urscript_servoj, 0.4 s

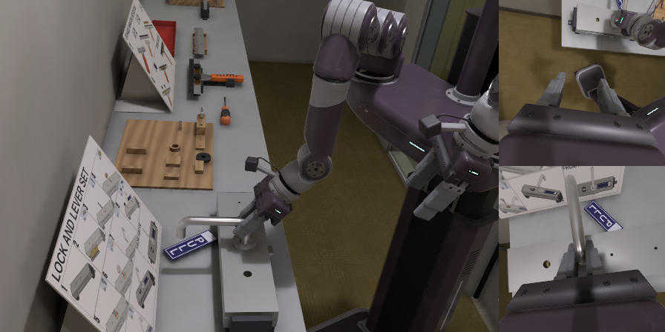R joints -32 71 -13 116 64 -35 172, 492 -50 124, 55 -26 -79, -42 -91 0, 19. L joints 28 -6 22 121 31 44 98, 348 254 380, 22 -29 -93, -53 -84 14, 60. Torso joints 892. Base. Camera 969 685 879, -46 -69 -56, -86 50 8
servoj([-0.5671, 1.2479, -0.2260, 2.0267, 1.1115, -0.6107, 3.0055]) # right
rq_move(205) # right
servoj([0.4964, -0.1013, 0.3835, 2.1161, 0.5413, 0.7619, 1.7095]) # left
rq_move(93) # left
set_torso([0.892])
set_base([0.000, 0.000, 0.0000])

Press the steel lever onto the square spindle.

servoj([-0.5596, 1.2161, -0.2291, 2.0439, 1.1310, -0.5861, 2.9773]) # right
rq_move(255) # right
servoj([0.4972, -0.1031, 0.3836, 2.1174, 0.5412, 0.7623, 1.7086]) # left
set_base([0.000, 0.000, 0.0003])
